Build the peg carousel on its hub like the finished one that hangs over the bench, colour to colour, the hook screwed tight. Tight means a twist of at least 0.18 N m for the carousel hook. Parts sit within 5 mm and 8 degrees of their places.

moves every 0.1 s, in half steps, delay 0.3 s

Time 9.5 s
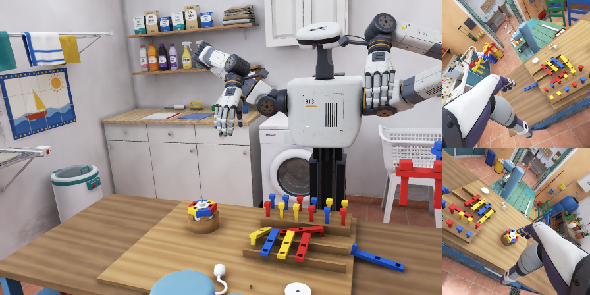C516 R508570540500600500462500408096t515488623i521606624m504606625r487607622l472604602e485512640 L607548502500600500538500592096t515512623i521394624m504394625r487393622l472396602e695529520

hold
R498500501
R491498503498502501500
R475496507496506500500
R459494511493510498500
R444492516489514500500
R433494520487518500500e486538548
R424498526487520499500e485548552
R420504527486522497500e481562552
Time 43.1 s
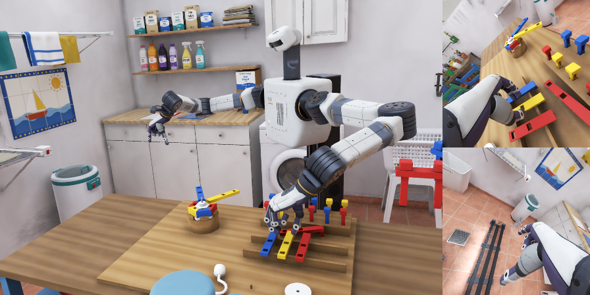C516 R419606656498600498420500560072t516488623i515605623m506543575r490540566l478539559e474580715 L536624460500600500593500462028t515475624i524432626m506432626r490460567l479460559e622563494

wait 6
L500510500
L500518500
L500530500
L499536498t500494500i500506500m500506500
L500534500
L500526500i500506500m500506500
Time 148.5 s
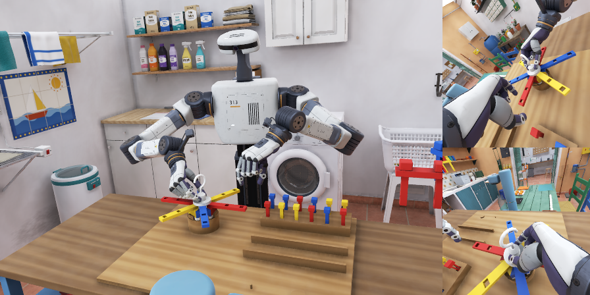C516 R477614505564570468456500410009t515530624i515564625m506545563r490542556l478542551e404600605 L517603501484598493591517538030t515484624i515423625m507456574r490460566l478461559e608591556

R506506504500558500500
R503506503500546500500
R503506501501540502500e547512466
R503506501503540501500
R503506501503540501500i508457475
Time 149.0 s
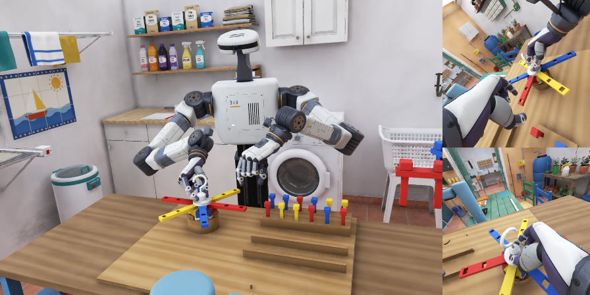C516 R477614505538569438415500447009t513531623i515565626m506545563r490543556l478542551e418612597 L517603500484598493591517538030t515484624i515423625m507456574r490460566l478461559e608591556

R501506502501536502500
R501506502501526502500
R498506501501518502500t509537482i508456475
R496506501501512502500
R496506501501512502500
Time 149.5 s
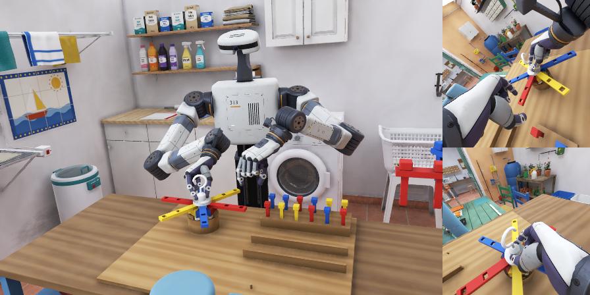C516 R478614506520569431404500473008t512532623i516566626m506545563r490543556l478542551e430614589 L517603500484598493591517538030t515484624i515423625m507456574r490460566l478461559e608591556

R496506501501512502500
R496506501501512502500
R496506501t510536483
hold
hold
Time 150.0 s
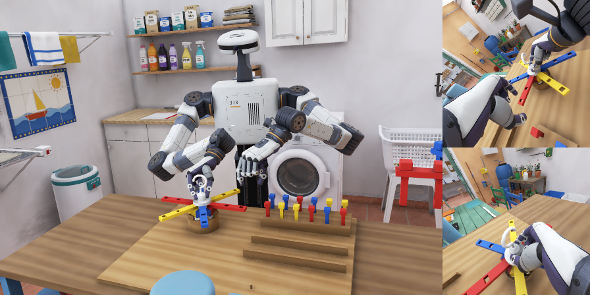C516 R478614506513569429401501483008t512533622i516566626m506545563r490543556l478542551e435615587 L517603500484598493591517538030t515484624i515423625m507456574r490460566l478461559e608591556

R494504500501490502500
R493502498501480502500t508528488i505465483e463492516
R492502501501484502500t503510497i501487496 L498500501
R496500500t499500500i500501500
Rt499498499i500504500
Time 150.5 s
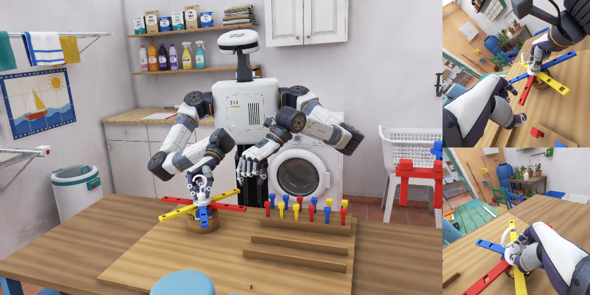C516 R478614506515569429402500480008t513532623i516566626m506545563r490543556l478542551e435615587 L517603500484598493591517538030t515484624i515423625m507456574r490460566l478461559e608591556

Rt499497499i500506500
R497500499500500500500t500488500i500511499m500499505r500498503l501498502
R498500501t501487501i499507500m500500506r501497504l501498505
Rt502488502i499503500m500500506r500498506l500499504
Rt501497501m500500506l500499502
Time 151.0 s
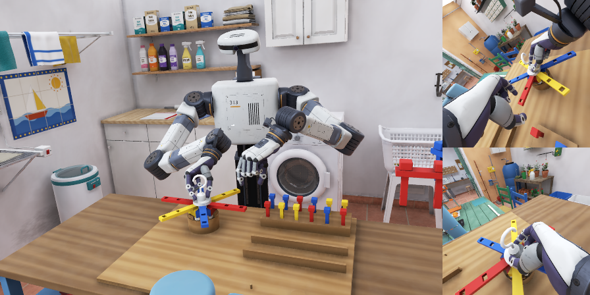C516 R477614506518570430403500475015t513528622i516571626m506545563r490543556l478542551e431614588 L517603500484598493591517538030t515484624i515423625m507456574r490460566l478461559e608591556

Rt501501501i500499500m500499505l500500502
Rr500500502
Rr500500502l501500502
Rt500501500r500500502
Rr500500502l501500502
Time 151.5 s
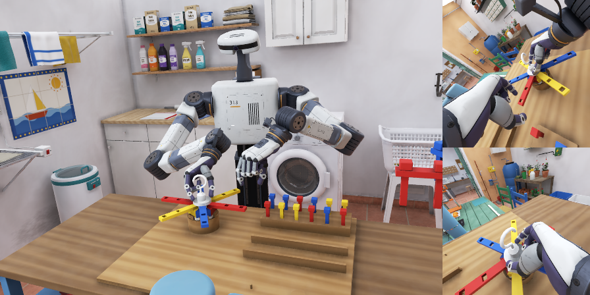C516 R477614506518570430403500475029t515516624i515576626m506544573r490540562l478539556e431614588 L517603500484598493591517538030t515484624i515423625m507456574r490460566l478461559e608591556

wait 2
Rt500497500i500502500l500500501 L517502494502492499500t501495500i500504500
L540504487503482497500
R499496503t500498500i500502500 L575510477504468494500t500495500i499504500
R500492506 L603514466505456492500t500496500i500504500e562488524
R497490510 L625516458507448491500t500497500i500504500
R497486514 L633516455509444490500t500497500
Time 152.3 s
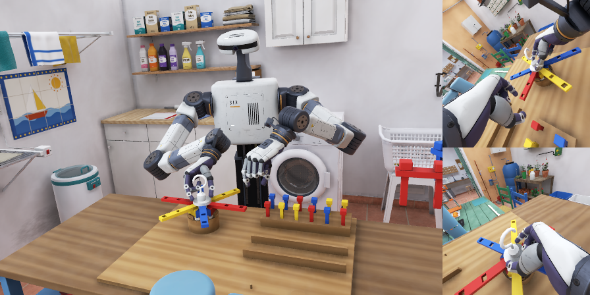C516 R477614506518569430403500475030t515516625i515577626m506543574r490540566l479539559e431614588 L522604499486599493588515546024t515480624i515426625m507456574r490460566l478461559e610591557

R494482519 L633518455509442490500t501486497i502514497m500500498r500500498l501500498
R495478521t500506500i500495500 L629518457510444492500t500496499i500505499m499500500r500500499l501500500
R497472514 L608520464508454493500t501487497i502513497m500500498r500500498l500500498
R500460504t500506500i500495500 L580524473507466495500t499507502i499493502m500500501r500500501l500500501
R504436500500496500500t500505500i500494500 L545528483503480497500
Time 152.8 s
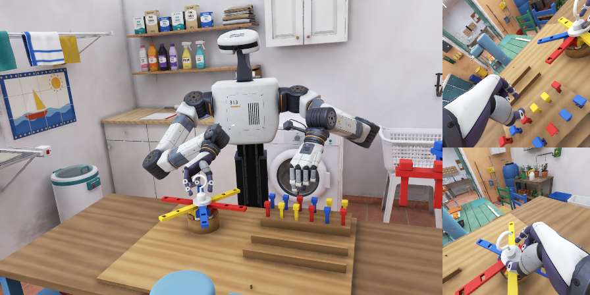C516 R476610509518569430403500475030t515516625i515578626m506543574r490540566l479539560e429613589 L556608488497600497557505582009t516470623i516437624m507456573r490460565l479461559e625588563

R510416498503488501500t500505500e502454465 L519528493t499509502m500500502
R527420499505468502500t500505499i500494499 L502518499
R545440496508446505500t501515496i501486496m500500498r500500498l500500498
R564466495511426507500t500501500i500499500m500500501r500500501l501500500 L498500501500500500500
R578486493514412510500t500497501i499504501m500500501r500500501
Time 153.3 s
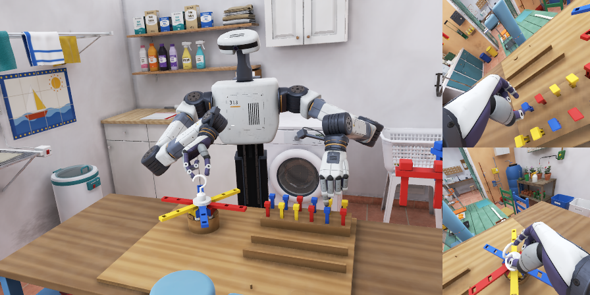C516 R478595510522570432405500469017t515525625i515569626m506543574r490540566l479539560e430608584 L571615483500600500538500593016t515475624i516431625m506456574r490460566l479461559e630589567

R588498491513402512500l500500501e487480499
R590500490509402514500e494474489
R590502490506402515500
R595506491504402516500
R597520490502402516500
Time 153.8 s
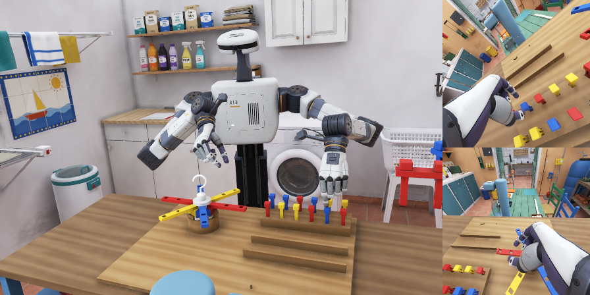C516 R498589510552580470450500414014t515527624i515567625m507543574r490540566l479539560e427601582 L570615483500600500538500593017t515476624i515431625m506456574r490460566l479461559e630589567

R598536489497402516500
R599550491495402515500
R600560493493402515500
R597564496490406514500
R593562498487412511500
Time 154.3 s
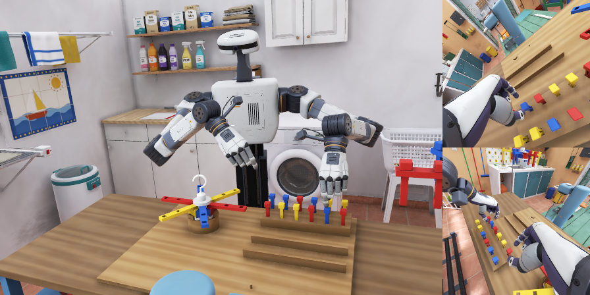C516 R522594510545588516534500406014t515526624i515568625m507543574r490540566l478539560e436594574 L570615483500600500538500593017t515476624i515431625m506456574r490460566l479461559e630589567

R575556500488428507500
R551550500491448503500e570474487
R525540499494474502500e530480493
R508532499496490501500e506492498
hold
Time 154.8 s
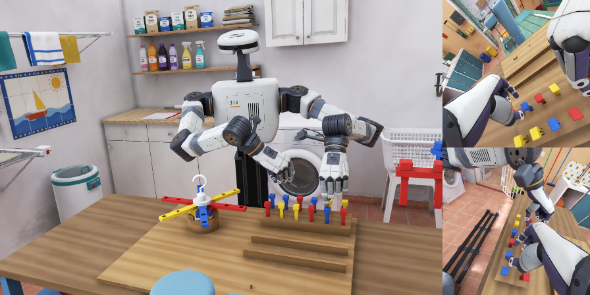C516 R543609510516593533589501455014t515526624i515568625m507543574r490540566l478539560e463589565 L571615483500600500538500593017t515476624i515431625m506456574r490460566l479461559e630589567

R497506499
hold
hold
hold
R498508501498500501500 L500508500
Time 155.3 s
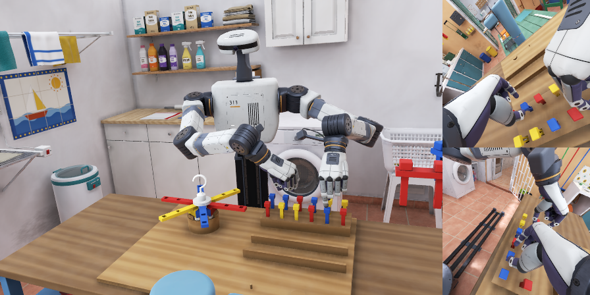C516 R545615510512594532593500462014t515526624i515568625m507543574r490540566l478539560e467586564 L570615483500600500538500593017t515476624i515431625m506456574r490460566l479461559e630589567

R499516503496500501500e489500500 L501516502500498500500
R501524502e485498501 L501526502
R501528502498500501500t500506500i500495500 L500530500t500494500i499505500
R500528500 L500530500
R500522500t500506500i501495500 L500522500t500494500i500506500
R500512500t500505500i501495500 Lt500495500i501506500
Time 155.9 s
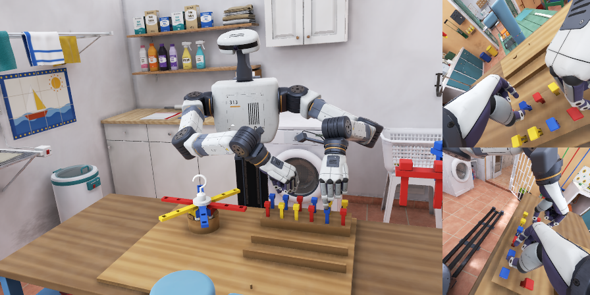C516 R545617510512595530593500462014t515526624i515568625m507543574r490540566l478539560e465586564 L570618484500600500537500593017t515476624i515431625m506456574r490460566l479461559e631590568

Rt500499500i501495500 Lt500496500i501506500
Rt500504499i500496499r500500499 L500500500t500499499i500502499
R500502500t501510497i501491497m500500497r500500497l501500498 Lt501494498i501507498m500500499r500500499l500500499
Rt502517494i502488495 Lt502488496i502511496m500500497r500500497l500500497
R500498500t501515495m500500497r500500497l501501497 L500498500t501485495i502514495
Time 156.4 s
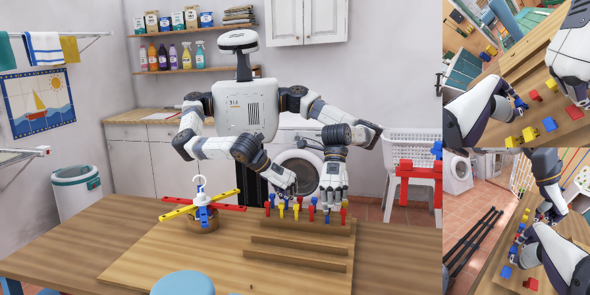C516 R545622510512595530593500462006t515532625i516562626m507543574r490540566l478539560e465588565 L570622484500600500537500593007t515469625i515438626m507456574r490460566l479461559e631592569

R500486500t501515495i502487495m500500497r500500497 L500484500m500500497r500500497l501499497
R500466500t501514496m500500497r500500497l501500498 L498462501m500500497r500500497l501499498
R497432499500502500500m500500497r500500497l500500498 L496428501m500500497l501499498e499466485
R492406496500504500500 L491402505500502500500t502486496m500500497r500500497l500500498
R471402490500514500500i502486496m500500497r500501497l500500498 L469400515499510498500
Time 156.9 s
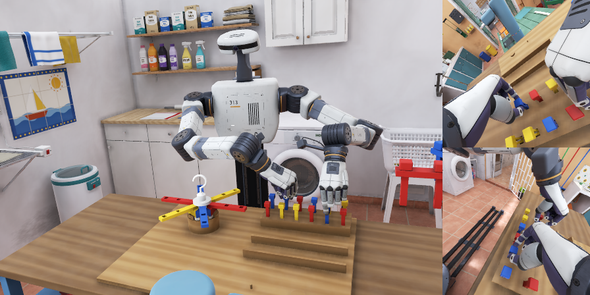C516 R545621510512595530593500462004t515534624i516561625m507543571r490540562l479540556e465588565 L571622484500600500537500593005t515468624i515439625m507456571r490460563l479460556e631592568

R446416480500526500500 L439418527500520500500m500500497r500499497l500500498
R410446465500540500500m500500497r500501498l500501498e422476507 L406450539502530499500
R387476454502550499500e406490517 L384478549502538499500m500500497r500499498l500499498
R372494449501558497500m500501498r500501498l500501498 L371496556500542500500
R373500451501558497500 L371500556500542500500m500500497r500499499
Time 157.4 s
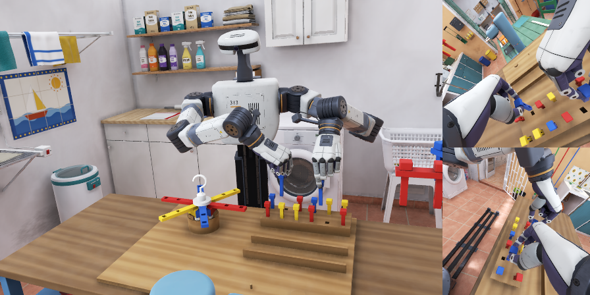C516 R539600508515595528588501453004t515534624i515561625m507544566r490541558l479540553e460579563 L564600487500600500543500590005t515468624i516439625m507456567r490460559l479460553e628583563

R373500451502560499500 L372500558500544500500
R376500452502560499500m500501499r499502499 L372500558500542500500
R376500452499558498500 L371500556501542502500m500499500r499499499e424498473
R378500453499556498500 L371500556501542502500
R398500461500546500500e458488524 L371500556500542500500
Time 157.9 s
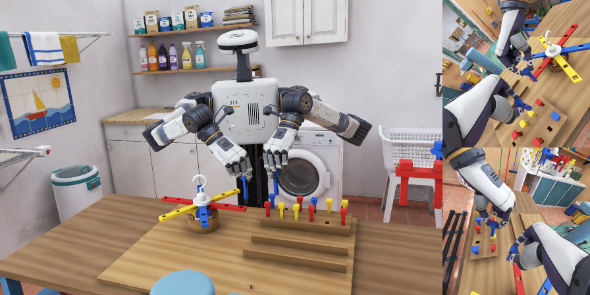C516 R512597496527594520559500420004t515534624i515561625m507545564r490542556l478541551e436578569 L536597499500600500570500572005t515468624i515439625m507456563r490458557l478459551e613584556

R428502471500534500500 L374502557500542500500
R460508483498520501500 L374498557501542502500
R485514495 L379498553501540502500
R499512498501502502500 L398500546500534500500
L425502534500524500500
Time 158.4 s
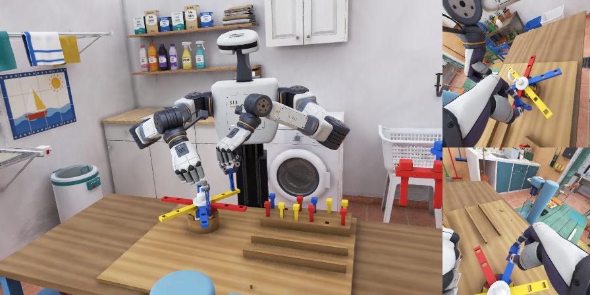C516 R481597484534594505513500401005t515534624i515561625m507545563r490543556l478541551e424577575 L499598515501600500593499536006t515468624i515439625m507455563r490458556l478458551e591583549

L458508520499514503500
L482512509499506503500
L498512501
hold
R498500501
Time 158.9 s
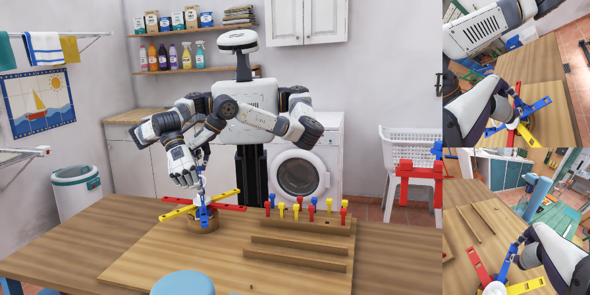C516 R479599483534594504510500400005t515534624i515561625m507545563r490543556l478541551e424578576 L476598525501600500599499512006t515468624i515439625m507455563r490458556l478458551e571582549

hold
hold
hold
hold
hold
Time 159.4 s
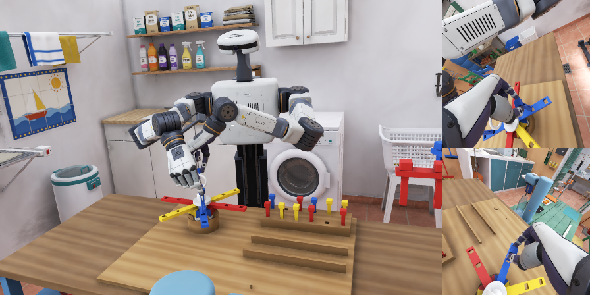C516 R479599483534594504510500400005t515534624i515561625m507545563r490543556l478541551e423578576 L475600525500600500599500510006t515468624i515439625m507455563r490458556l478458551e571583549

hold
R498500505494502502500 L504502500500498504500
R496502508490502502500 L507504502501498508500
R496506508 L507508502501498508500
R499508503 L503510501
R500510500 L500510500
R500510500 L498508501
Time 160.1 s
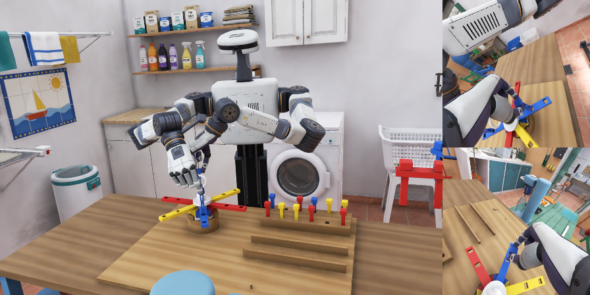C516 R479599483533594500509497400005t515534624i515561625m507545563r490543556l478541551e422579577 L476600526497600500599503511006t515468624i515439625m507455563r490458556l478458551e573584549

R500508500 L498506501
R500504500 L500506500
R500502500 L500504500
hold
hold
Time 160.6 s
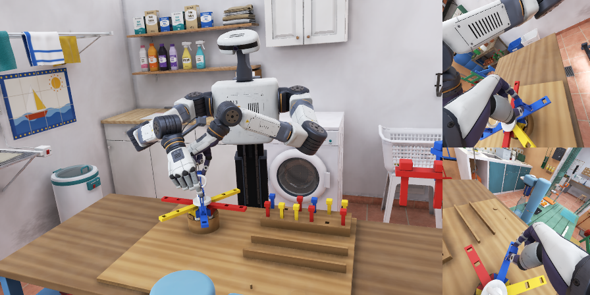C516 R479601484533594499509496400005t515534624i515561625m507545563r490543556l478541551e421580578 L476602526495600500599505512006t515468624i515439625m507455563r490458556l478458551e574586550

hold
R500504500t503524491i504476490m500499501r500500501l501500501 L500502500t503476491i505524490m500500501r500500501
R500508500t506537481i508464480 L500508500t505463482i508536481l500500501
R500520500t506541477i505460475 L500520500t506459478i509539477
R499534498t507540477i502460474m500500499 L500534500r500499499l501500500
R499552498r500500499l500500499 L501550497i509539476m500500499
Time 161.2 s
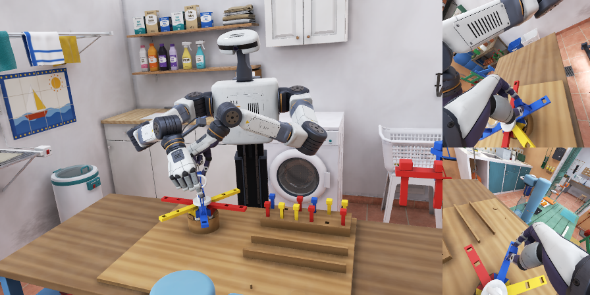C516 R479602484533594499509496400004t515534624i519561626m507545563r490543556l478541551e421580578 L476603526495600500599505512005t515468624i515440625m507455563r490458556l478458551e574587550

R499568496t510538479i508459476 L500560496i509540476l500500499
R499572496 L500562494e509524507
R497568497 L500560496
R497558499 L500550496
R498550501 L501540497
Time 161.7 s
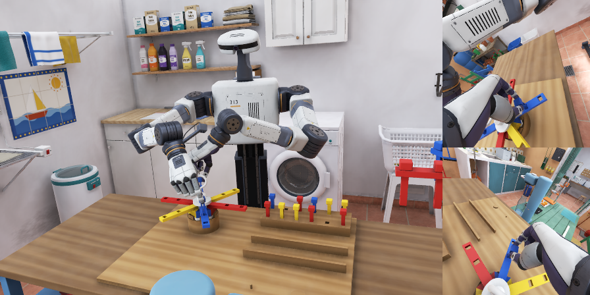C516 R479608484534594498509495401002t515537623i516563625m507545563r490543556l478541551e421584579 L476610526494600499599506512004t515466623i515439625m507455563r490457556l478458551e575591551

R499538498i510457475
L501520497501502497500
hold
Rt504537480 Lt506462480
hold
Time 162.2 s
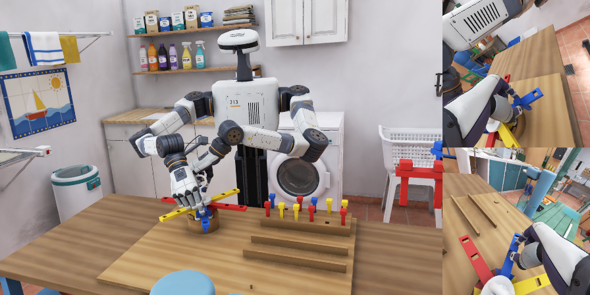C516 R479616484534594498509495401002t517537623i515563625m507545563r490543556l478541551e421588580 L476617526494600499599506512003t515465623i515439625m507455563r490457556l478458551e576594552

R497516497 L499514498
R497508497 L499504496
R497502497t501520492i504476491 L499500496t503479492i504523491
R499500496t500501500i500500501 L499498498t500499500i500500501
R499500498t500499500i500503500 Lt500501500i500497500
Rt500497499i500505499 L501498497t500503500i500496500
